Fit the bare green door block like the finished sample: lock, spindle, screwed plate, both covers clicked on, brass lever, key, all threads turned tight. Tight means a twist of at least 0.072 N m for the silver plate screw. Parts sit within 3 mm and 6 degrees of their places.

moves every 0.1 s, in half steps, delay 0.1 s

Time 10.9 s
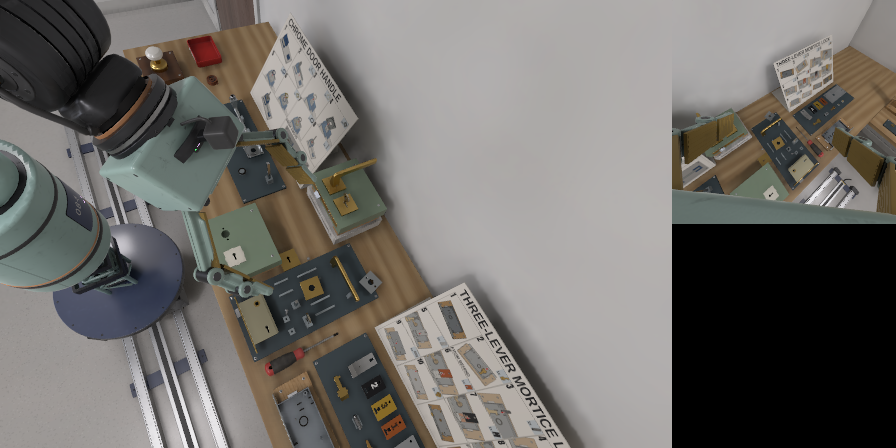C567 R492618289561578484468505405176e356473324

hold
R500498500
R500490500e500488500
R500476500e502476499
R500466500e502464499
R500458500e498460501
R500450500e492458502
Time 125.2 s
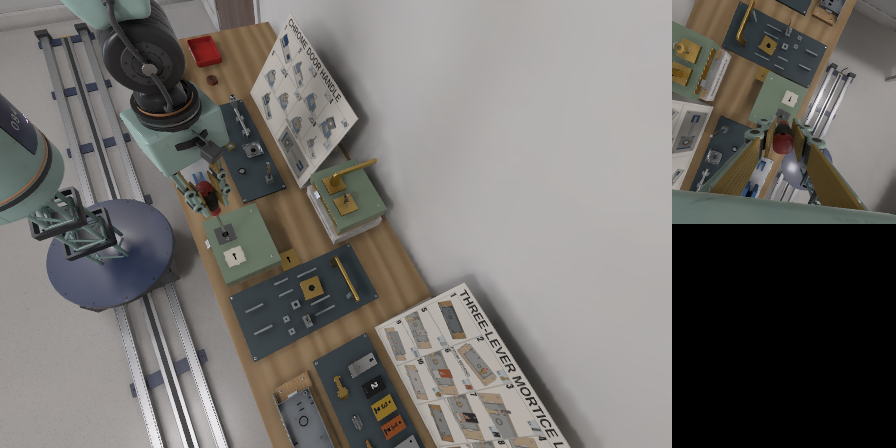C567 R452659321506599489434495425030e414462339

R505516511490396512500
R502518513491396513500
R497516513494396514500
R497512513494404514500
R496506506497442508500
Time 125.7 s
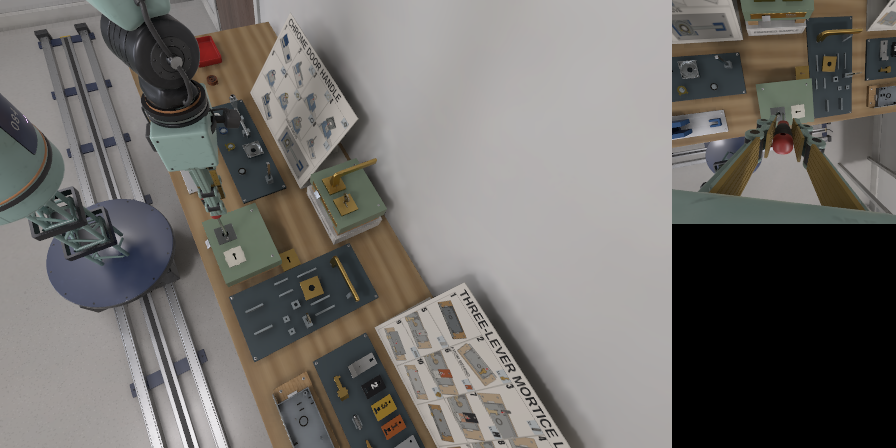C567 R452663325506599486530485406030e418466342

R499502503499482503500
hold
R500500500500500500500
hold
hold
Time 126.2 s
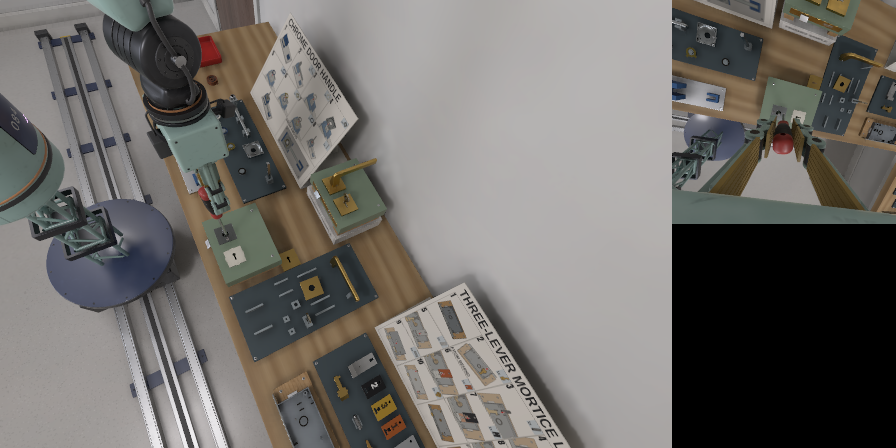C567 R452664326505599486554485417030e419466343

R501504497
R502510495
R503512496501506502500
R504510498502518499500
R504504494504554494500
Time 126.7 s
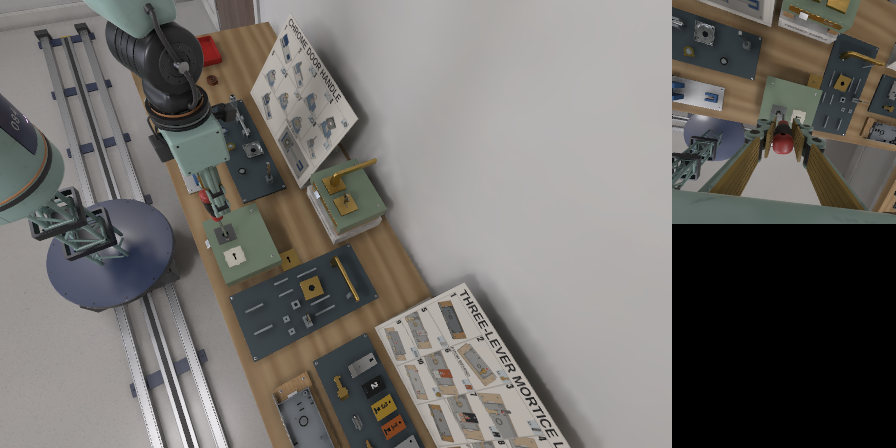C567 R452666325505599486552486416030e420468342

R504504489505590488500
R502504486507606487500
R502504486507610487500
R502504486507610487500
R499502485505610488500
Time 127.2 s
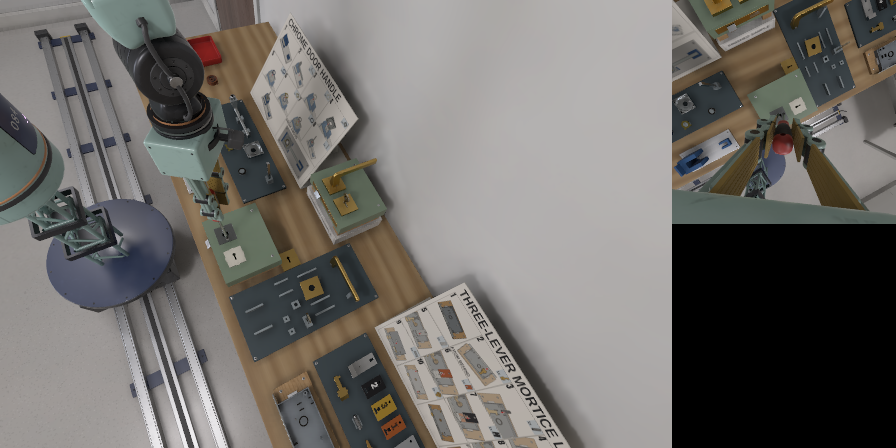C567 R453666322503599489474490404030e420468338

R497502486505610488500
R496502488504610491500
R495502489505610493500
R494502492505610493500
R492502493505610493500
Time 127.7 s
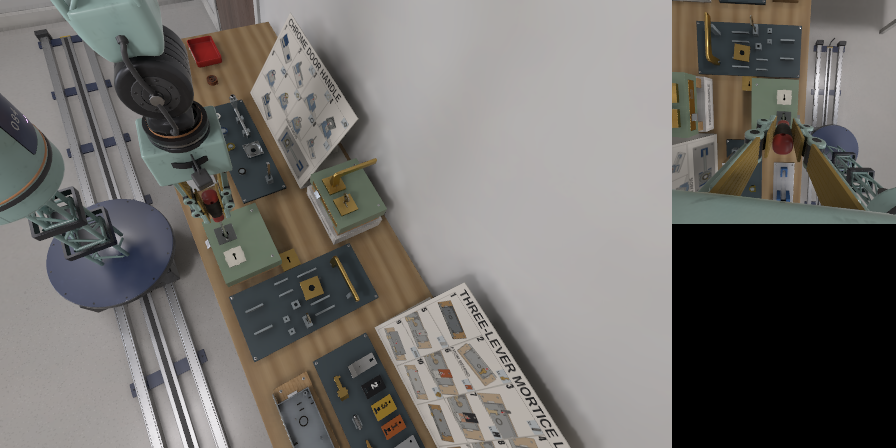C567 R451666319503600492403501476030e419468334

R494504496504610495500
R495504498505608497500
R493504499505608497500
R491504500505608497500
R493504504505608497500
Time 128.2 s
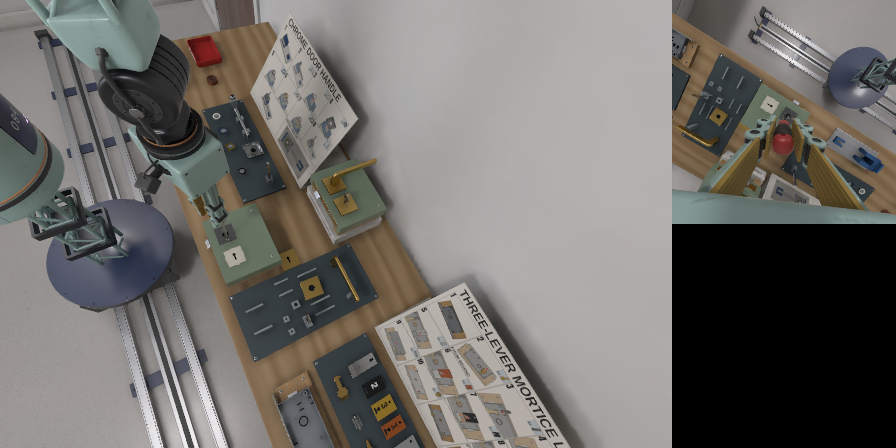C567 R450666318502600496431504572030e418468331

R496504505505608497500
R498504505506608499500
R500502504506608499500
R502502504507608501500
R502502504508608498500
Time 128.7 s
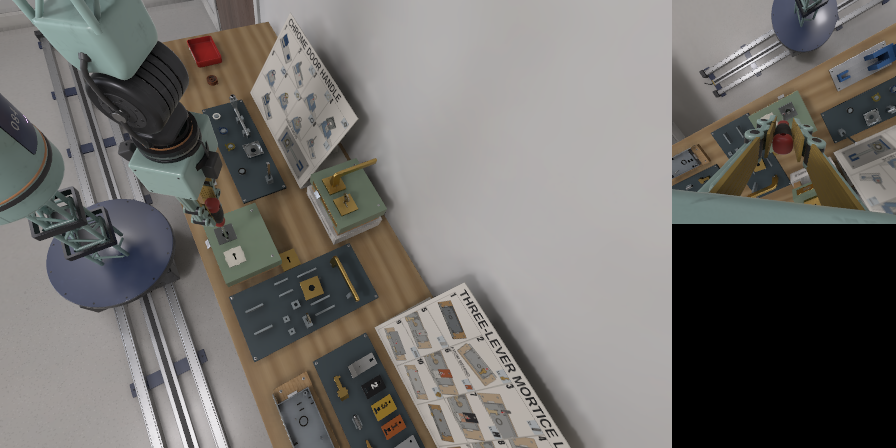C567 R449666319502600499527500596030e417468329

R504502503508608498500
R504502500506608499500
R508502498507608501500
R505502497507610501500
R504502495507608501500
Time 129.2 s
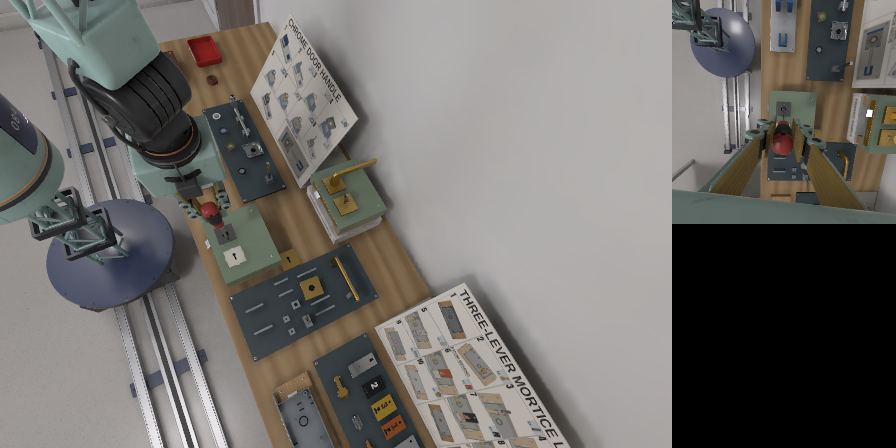C567 R450666319503600503597496525030e417468327

R504502494507608501500
R504502491508610503500
R502502490508608503500
R501504488508608503500
R499504489508608503500
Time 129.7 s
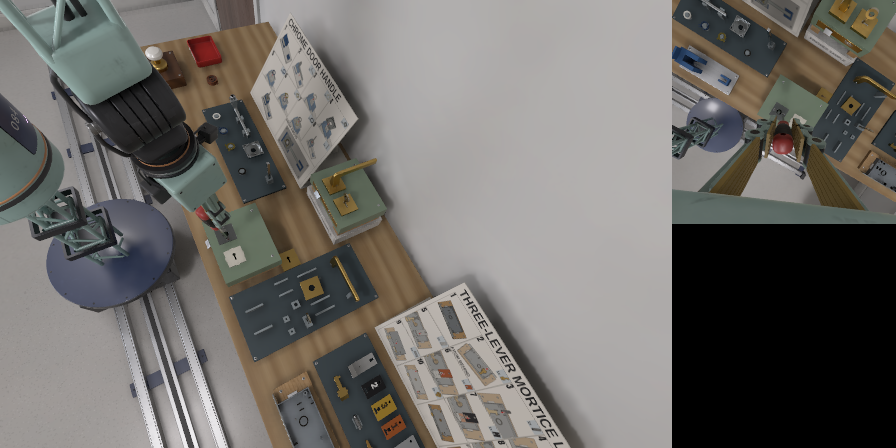C567 R451666317506600506569500428030e416468323

R498504487509610504500
R495504487510610506500
R492504488512608505500
R490504489511608508500
R489504492512608510500
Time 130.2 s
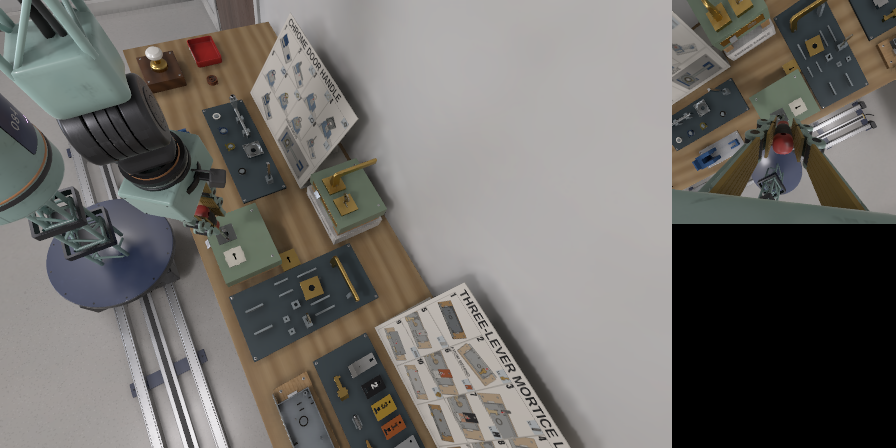C567 R451666314510599508471511405030e414468318

R487506493513616509500
R487504493513600507500
R494504496507552505500
hold
hold
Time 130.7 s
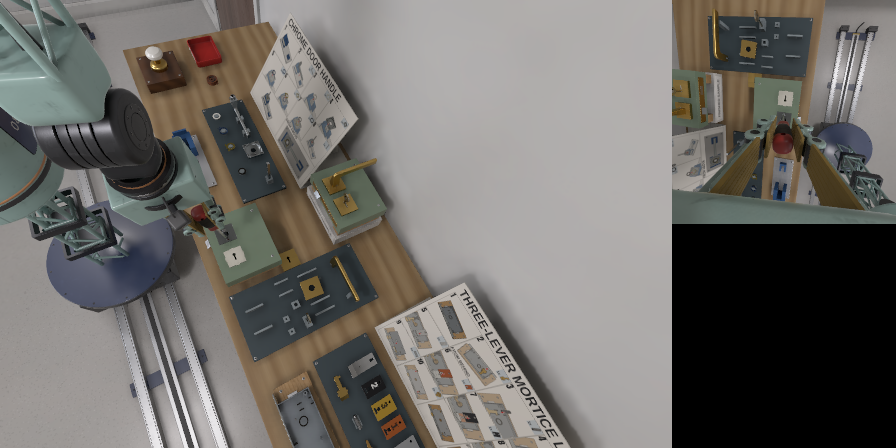C567 R448667312512599509409514462030e413468315

hold
hold
R499496503500494500500
R497490504497482499500
R501490506491446496500
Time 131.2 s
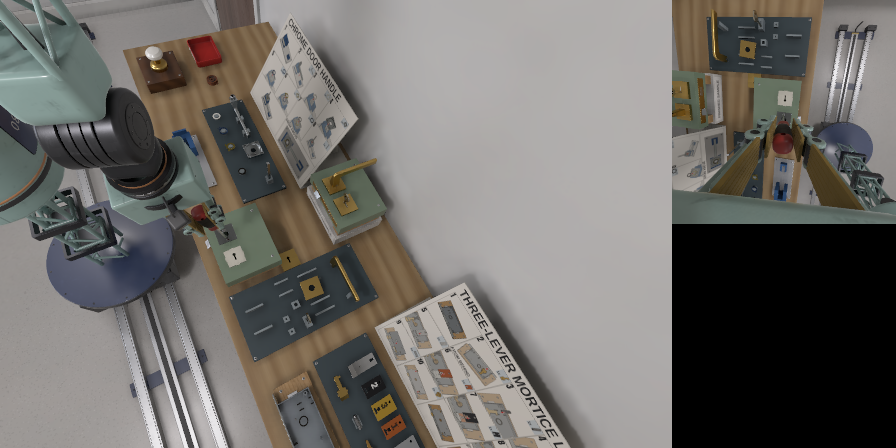C567 R449666312512599509409514461030e413468316

R508492507487410493500
R512496510486394494500
R510498511488390495500
R508498512488392495500
R505498511488394495500
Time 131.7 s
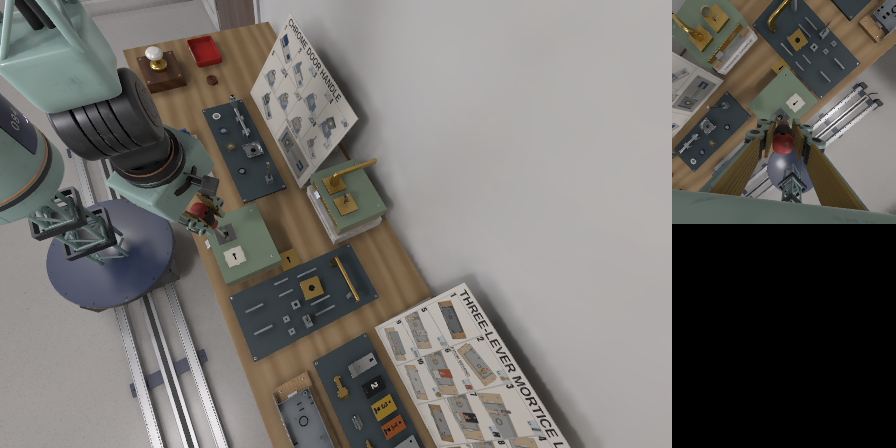C567 R450665314510599507467510406030e413467320

R503498514488392495500
R500498513488392495500
R499500512489392496500
R498500510490392498500
R496500511490392498500
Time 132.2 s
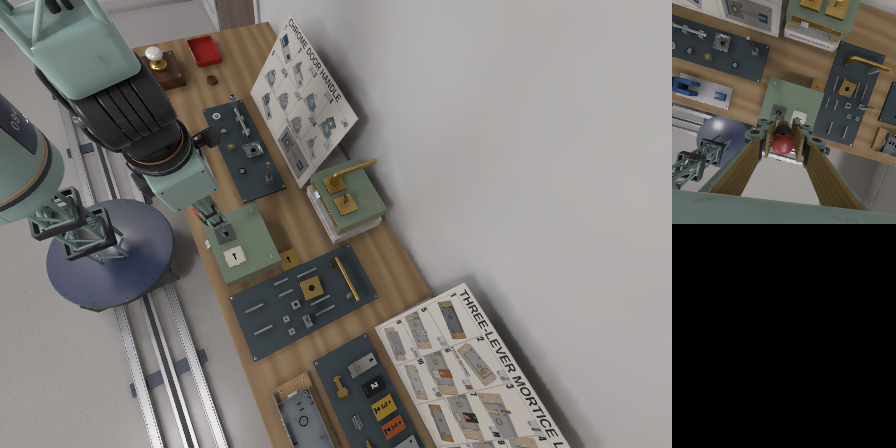C567 R451665317508600505566499424030e414467324

R496500509490392498500
R494500505491392500500
R493500504491392500500
R493500504493392499500
R495500503494394501500
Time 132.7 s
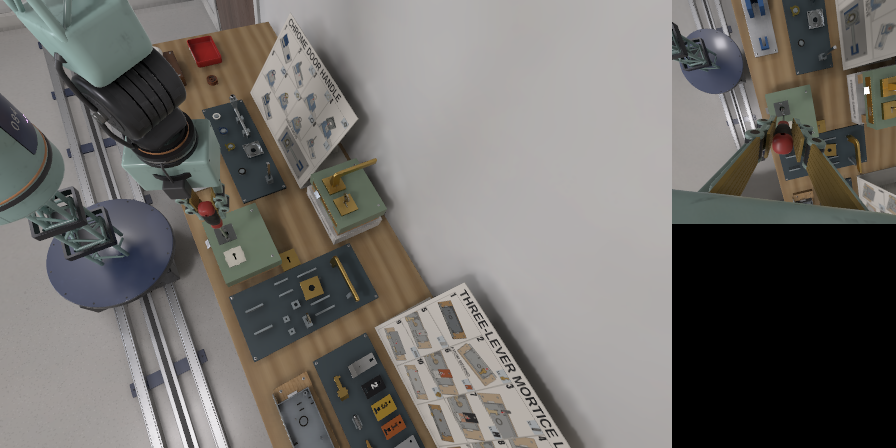C567 R450665319505600503598495520030e415466327

R496502500492394502500
R496502497492392502500
R495500496492392502500
R498498496492394502500
R501500497493396504500
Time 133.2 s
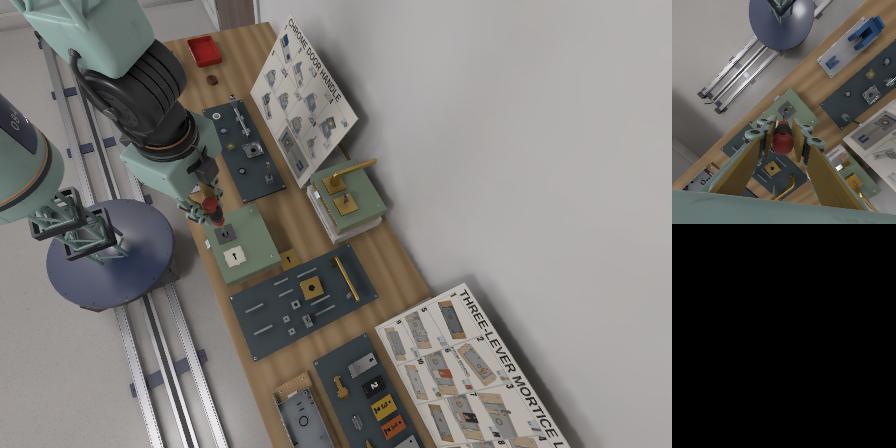C567 R448665319502600499532500595030e416467329

R503500496493394504500
R504498495493394504500
R504498498493392504500
R506498499493392504500
R508500498494394505500
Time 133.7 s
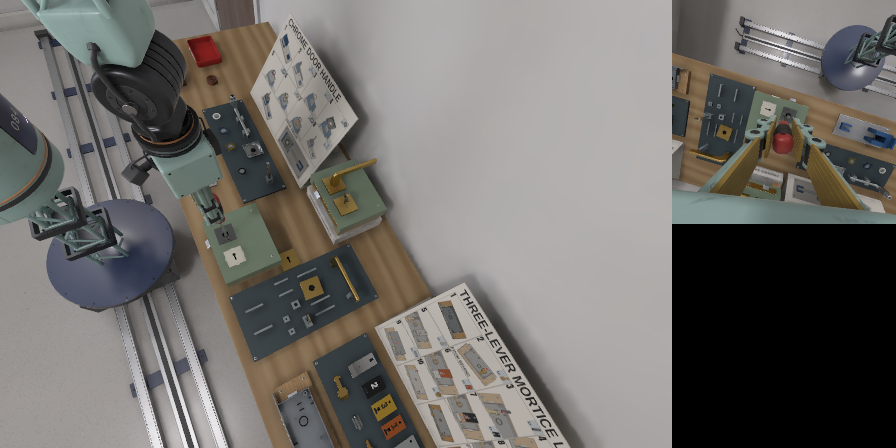C567 R449665318502600495434505575030e417467331

R507498501495394507500
R508498503492392506500
R509498504492392506500
R509498509493392508500
R507500510494392510500
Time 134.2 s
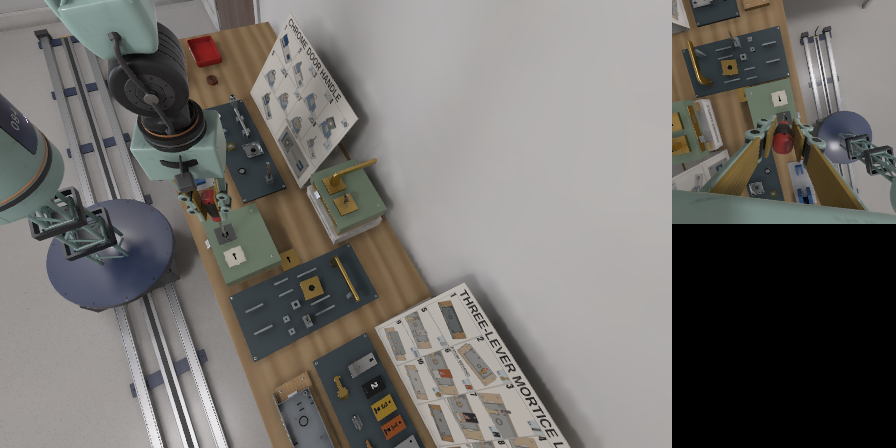C567 R451665319503600491402501480030e418467334

R505500511494392510500
R505500511494392510500
R505500513494392510500
R503502514492392511500
R498500514493392513500
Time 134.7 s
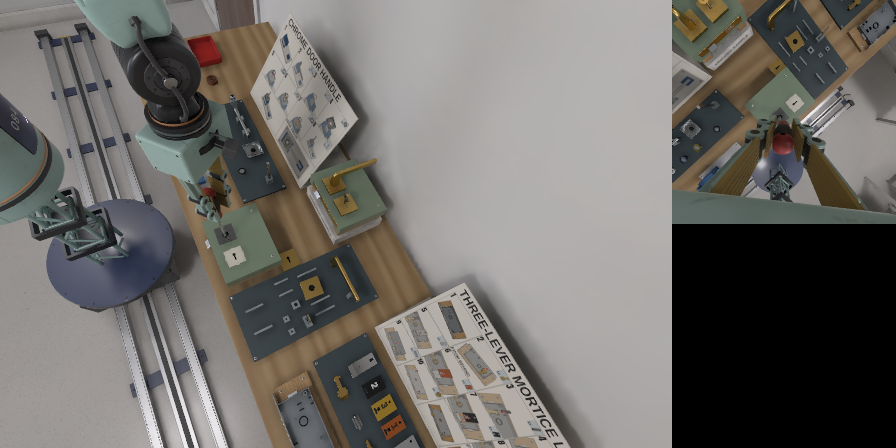C567 R453665322504599488469490405030e419467339

R497500513493392513500
R495502512493402513500
R497502508496446506500
R499500503499486503500
R499500498501500502500
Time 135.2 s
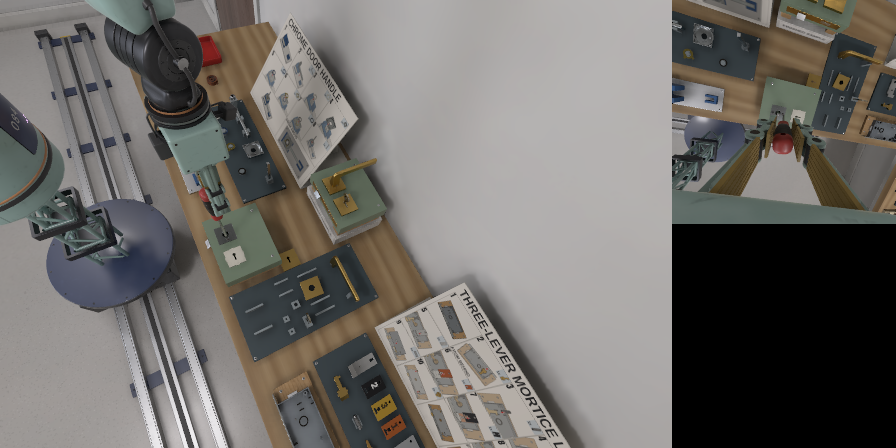C567 R452665325505599486553485416030e419467342

hold
R497500499500500500500
R500500500
hold
R500500500
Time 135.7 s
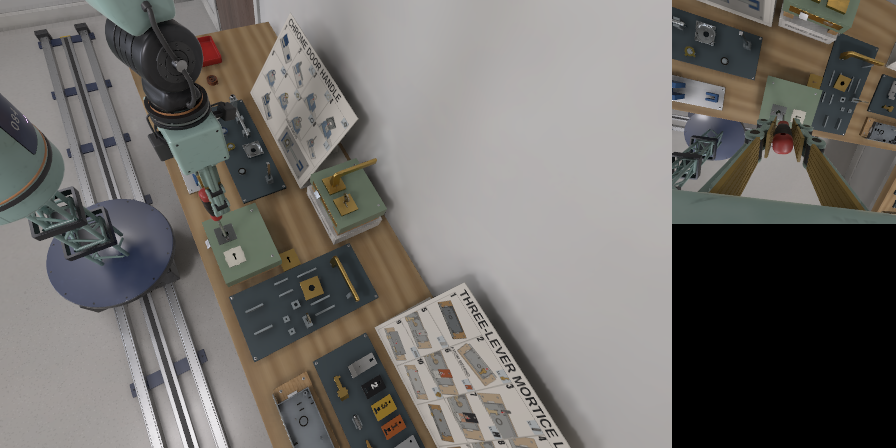C567 R452665325505599486553486417030e420467342

hold
R498502501500498500500
R501506502
R504508503500504500500
R503508501500512500500
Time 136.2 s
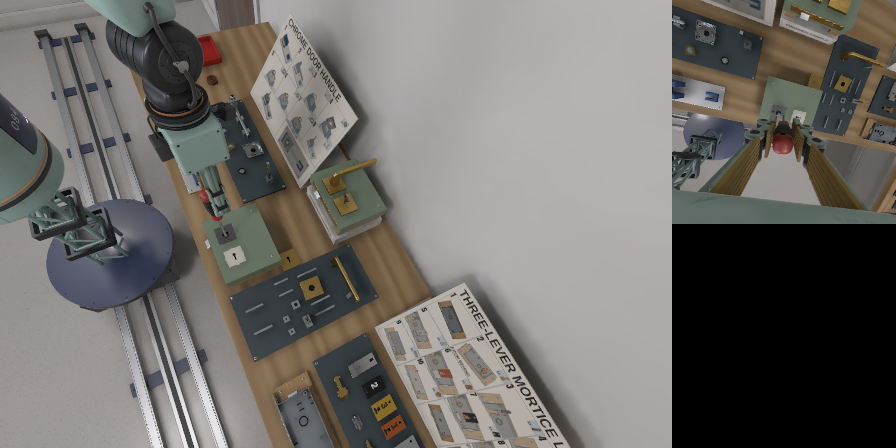C567 R452666325505599486554486417030e420468342

R503506496503542496500
R504504489506580490500
R503502485507602487500
R501500484506610486500
R501502484505610488500
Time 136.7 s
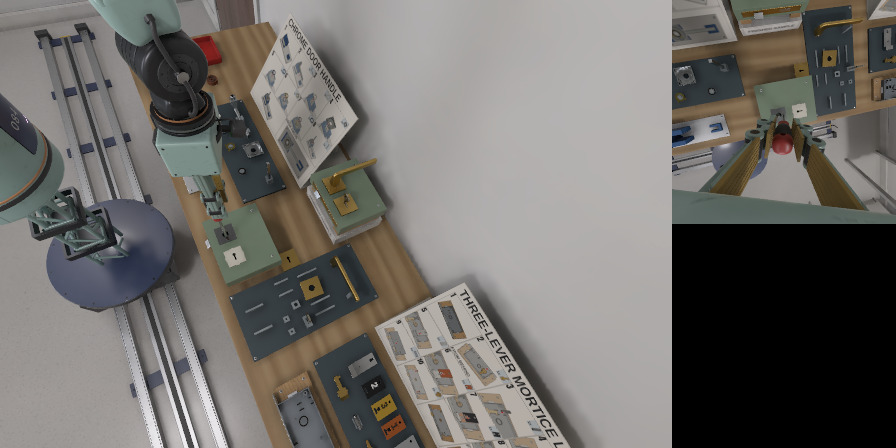C567 R453667323503599488502488401030e421468340

R501502484505614488500
R497502486506612490500
R495502487504610491500
R494502488504610491500
R492502488504608494500
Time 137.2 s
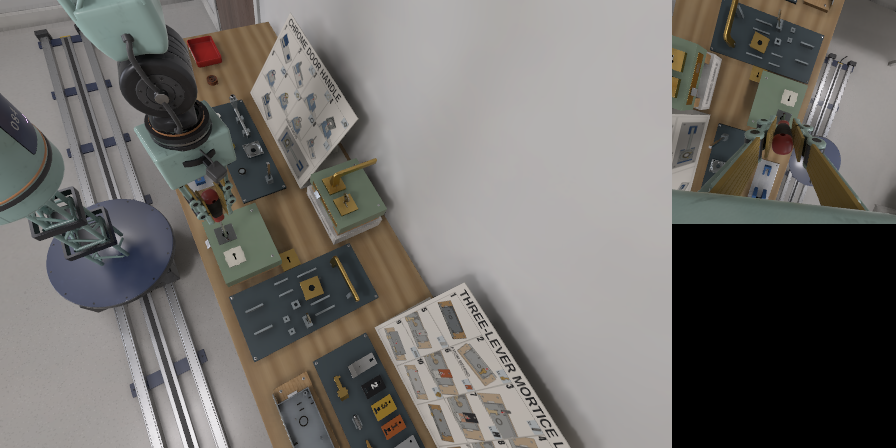C567 R452666320503600492414498450030e419468335

R491502491504608495500
R493504495504608495500
R490504498504608495500
R490504498505608497500
R493504499506608499500
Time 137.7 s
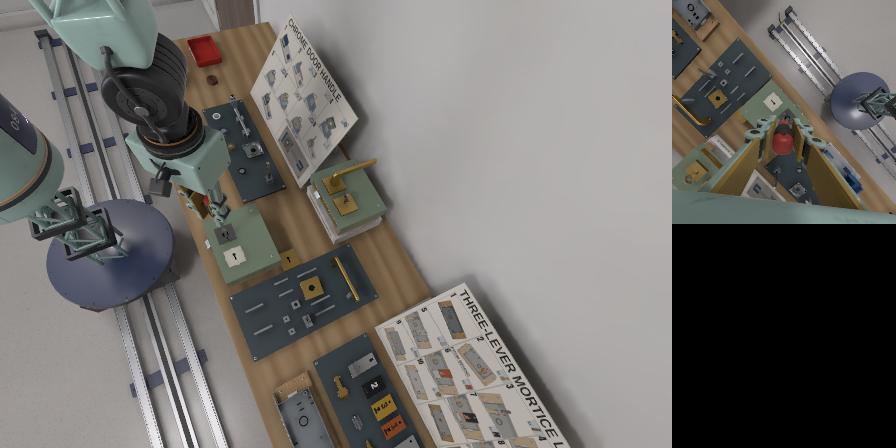C567 R450666318503600494413505550030e418468331

R493504504505608497500
R494504505505608497500
R496504506505608497500
R500504504506606499500
R500502504506606499500
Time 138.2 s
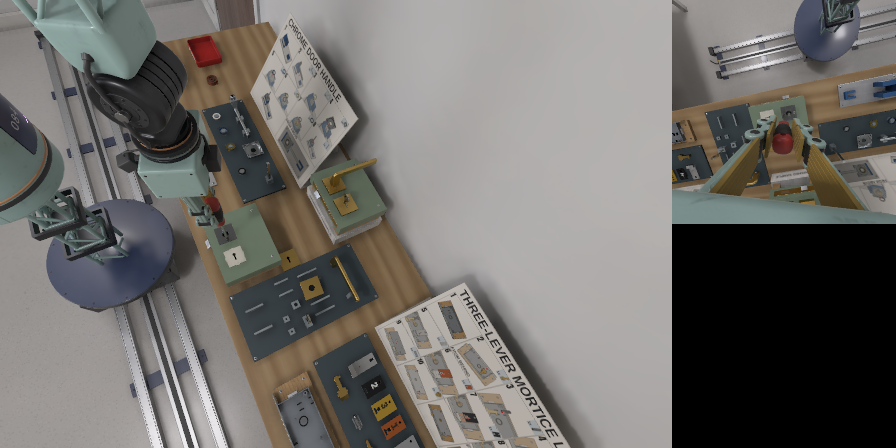C567 R448666319502600498499502600030e417468329

R502502504506606499500
R502502504506608499500
R504502503507608501500
R505502502507608501500
R506502499507606501500
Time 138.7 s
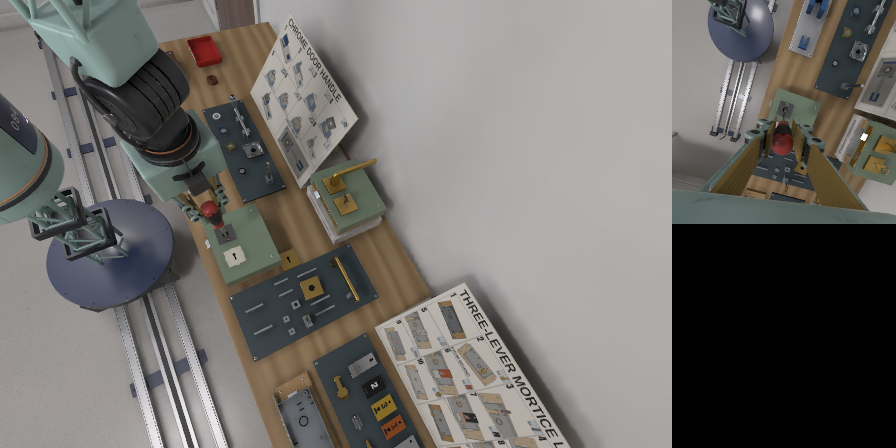C567 R449666320503600502586497552030e417468328

R505502497507608501500
R506502495507608501500
R505502493507608501500
R504502491508608503500
R504504489508610503500
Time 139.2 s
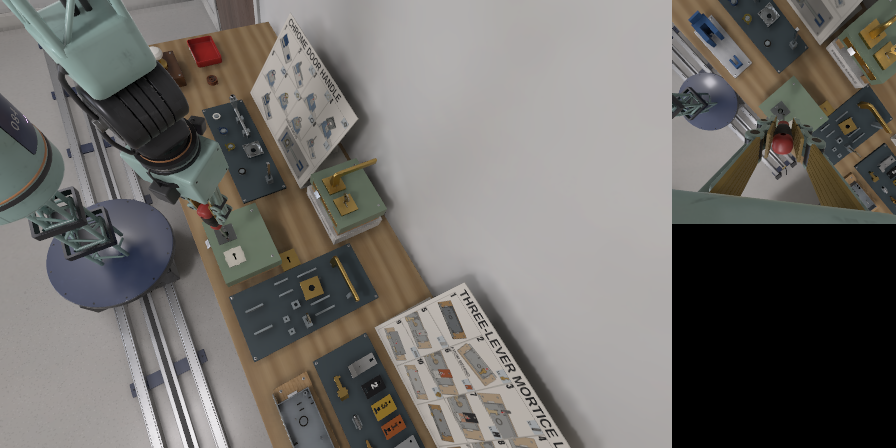C567 R451666319505600505588498452030e416468325

R501504488508610503500
R499504489509608504500
R498504487510608506500
R495504487510608506500
R492504488510608506500
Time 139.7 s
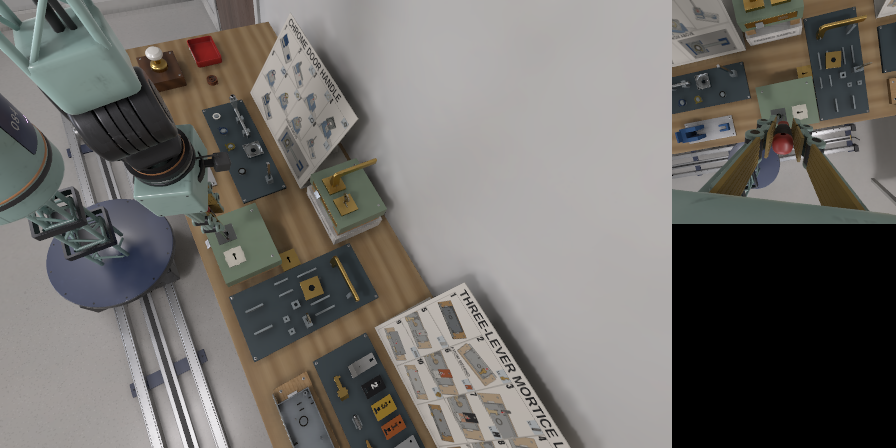C567 R452666315509599508502508400030e415469320

R490504489511608508500
R488506490513608509500
R487506491513606509500
R489504496510576506500
R496504500
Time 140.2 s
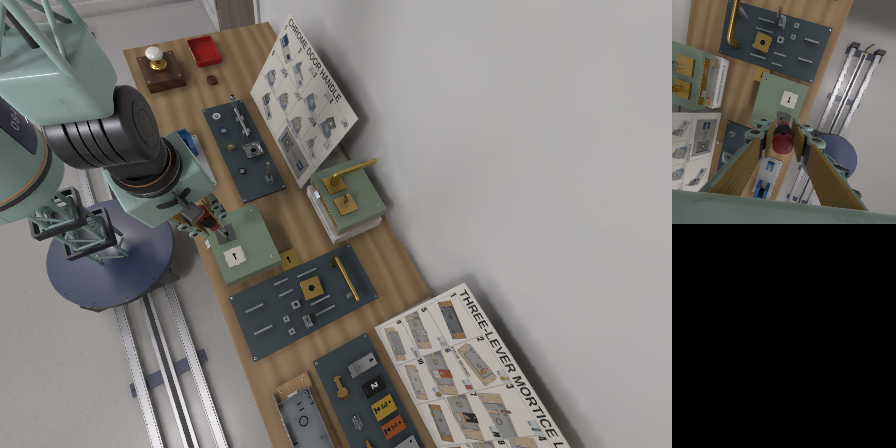C567 R449667312512599509415515450030e413469316

R499502503501504502500
hold
hold
R498496501500492500500
R499490503496480497500
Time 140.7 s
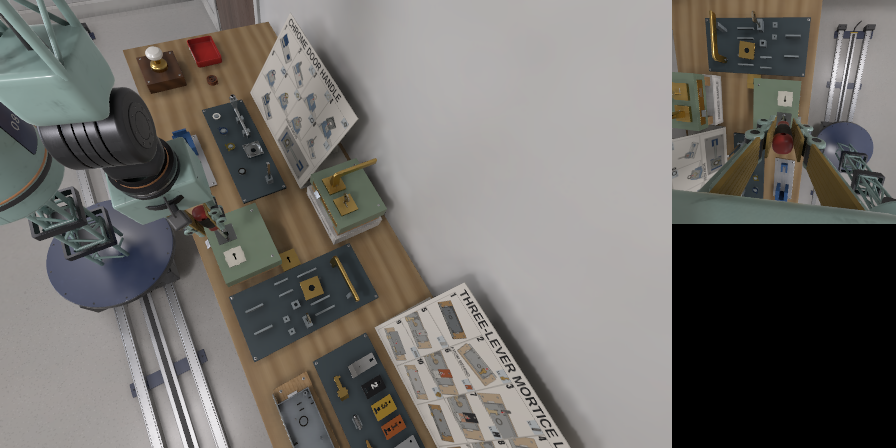C567 R449667312512599509408514463030e413469316

R503490505493444495500
R507492510488410495500
R508496512487394496500
R509498513487392493500
R508498512487394493500
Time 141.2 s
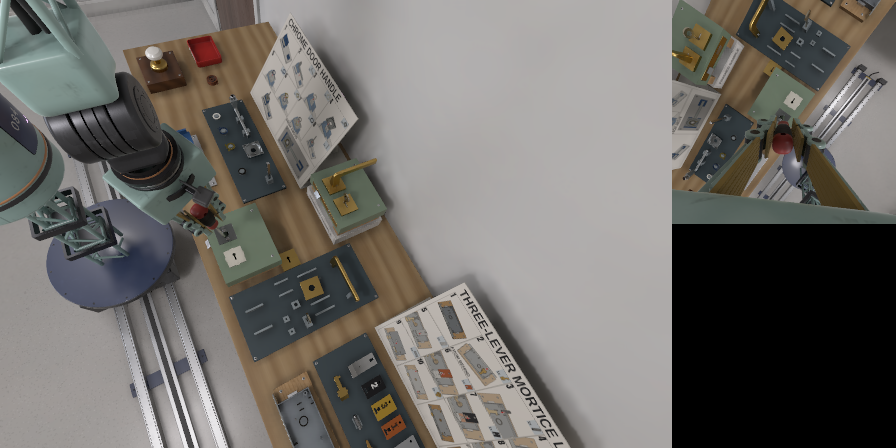C567 R450665314510599508448512415030e413467319

R506498512488388495500
R503498514489390496500
R500500513489392496500
R497498513489394496500
R497500513489394496500
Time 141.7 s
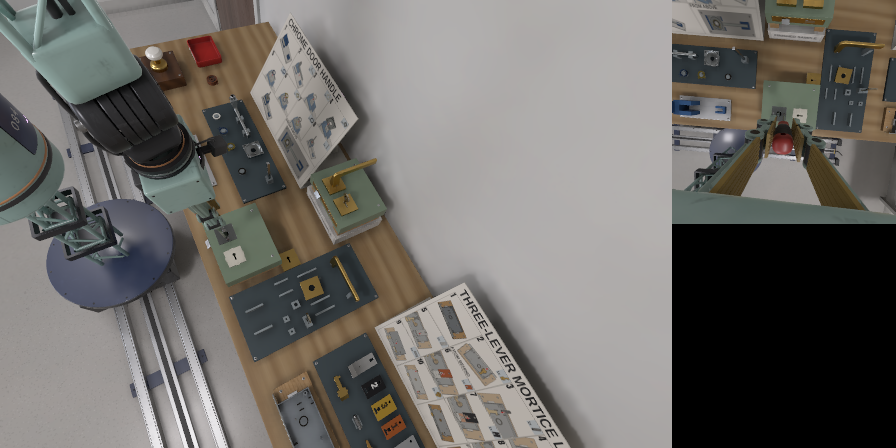C567 R451665317508600506549502413030e414467323

R494500510492392497500
R493500508493392499500
R494500505491394500500
R493502504491394500500
R494502501491394500500
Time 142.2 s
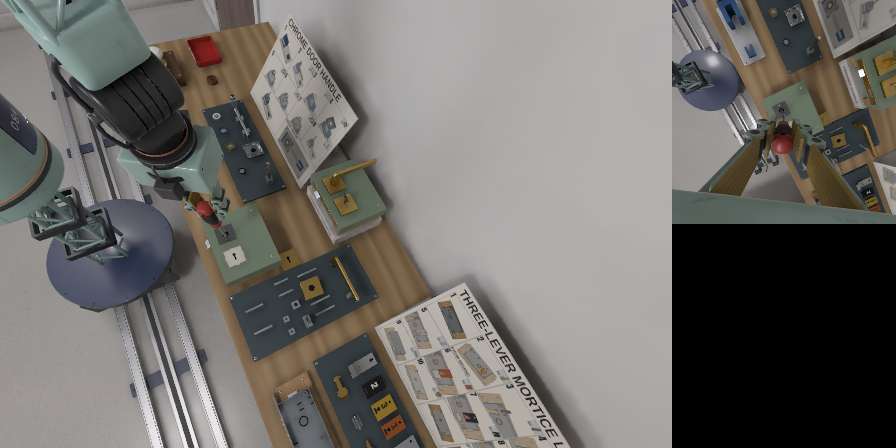C567 R450665320505600504600495498030e415467327

R493500499493394499500
R495500498494394501500
R496500497492392502500
R498500496492394502500
R497500495492396502500
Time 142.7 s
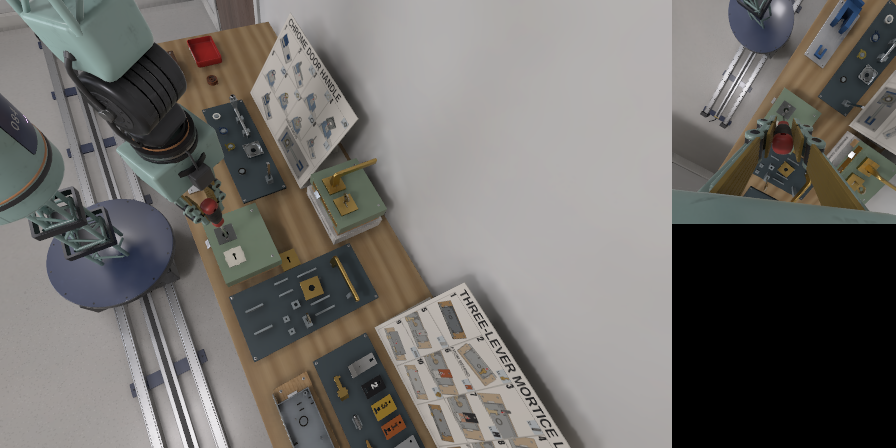C567 R448665319503600501552498585030e416467329

R499500494493394504500
R503498496493394504500
R505498497493394504500
R507498496493394504500
R508500498493394504500
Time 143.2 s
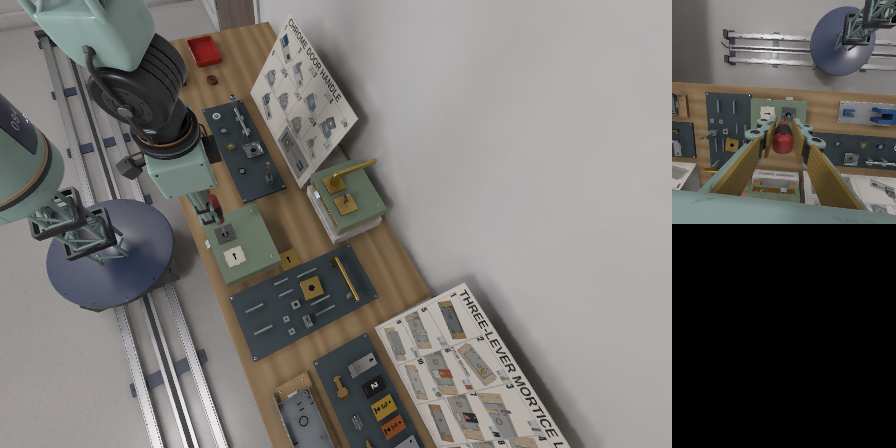C567 R448665318502600496454504589030e417467331

R509498500494394505500
R507498501494394505500
R508498503492392506500
R510500506492392506500
R511498508493392508500
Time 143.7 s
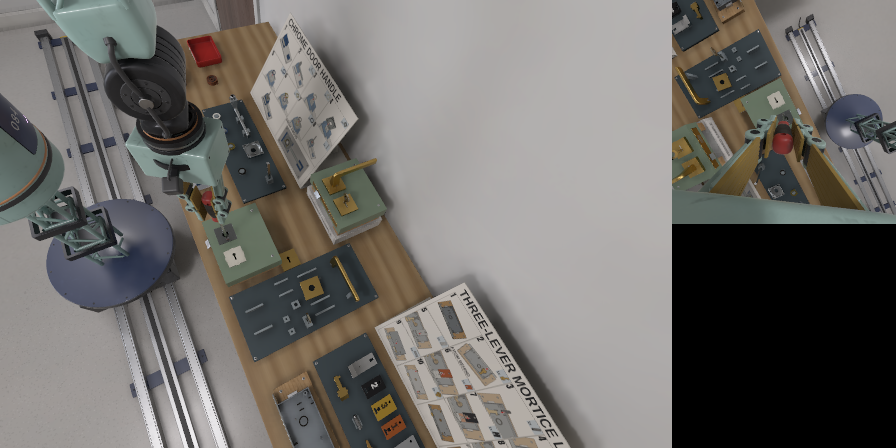C567 R451665318503600492400503504030e418467333

R510498511494392510500
R506500512494394510500
R505500513494392510500
R503500514494392510500
R501502515492392511500
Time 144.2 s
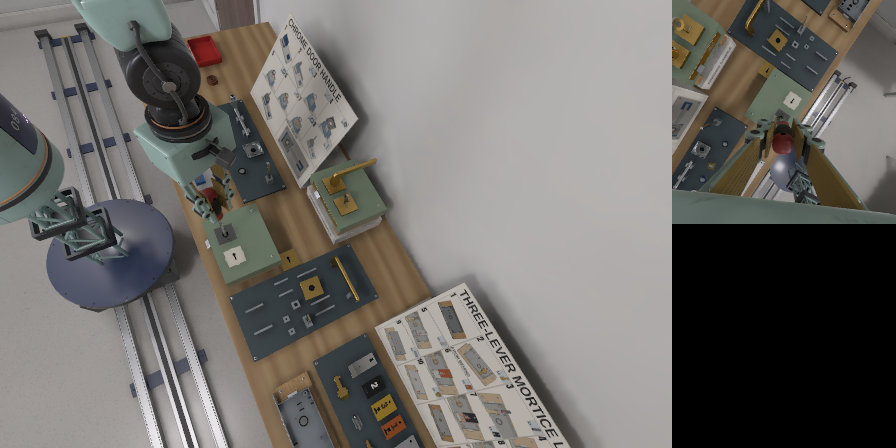C567 R453665321504599489447493416030e419467338

R500502513493392513500
R498502514494394514500
R494502514494396514500
R496502509496434509500
R496500502499480503500
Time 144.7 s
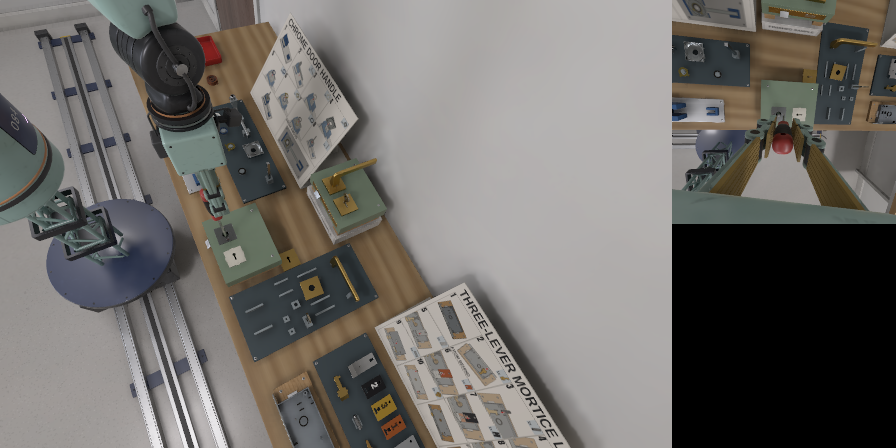C567 R453666325505599487545486412030e420467342

hold
R500500500500500500500
hold
hold
R500502500
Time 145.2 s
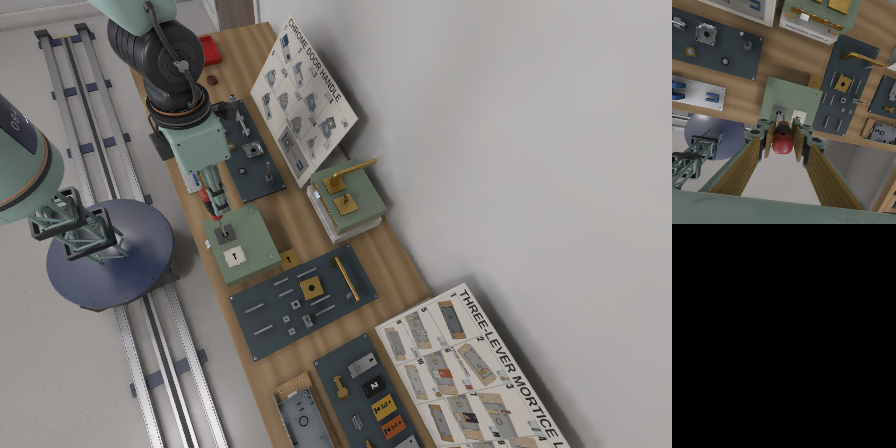C567 R452666326505599486554486417030e420467342

R503506501
R504510500500504500500
R504510498502516499500
R504504494504554494500
R504502487505590488500
